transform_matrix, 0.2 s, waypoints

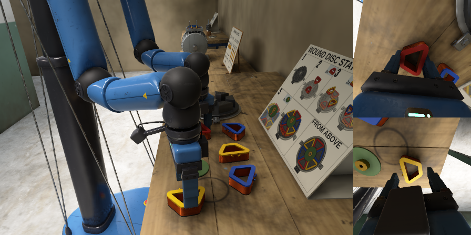R 414 -426 53, 0 0 -100, 36 -93 0, 78. L 395 -93 17, 0 0 -100, 84 54 0, 56. Base. Camera 506 -865 420, -21 89 -41, 98 20 -6
right matrix: 0.932 0.363 0.003 0.414 0.363 -0.932 0.001 -0.426 0.003 0.000 -1.000 0.053; gripper: 0.078
left matrix: -0.540 0.842 -0.005 0.395 0.842 0.540 0.003 -0.093 0.005 -0.002 -1.000 0.017; gripper: 0.056
base: 0.000 0.000 0.000

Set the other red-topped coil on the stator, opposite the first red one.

left matrix: -0.540 0.842 -0.004 0.396 0.842 0.540 0.003 -0.093 0.004 -0.002 -1.000 0.017; gripper: 0.046
